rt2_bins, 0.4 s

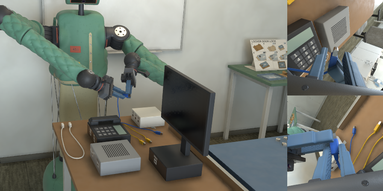R 754 135 241, -17 87 -46, 75 -19 -63, 15. L 752 165 245, 73 -24 -64, 56 -31 77, 29. Base. Camera 2467 -237 828, -91 26 -32, 25 97 5

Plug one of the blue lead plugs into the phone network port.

0 128 128 128 128 128 128 255 119 131 135 128 128 128 188 128 128 128
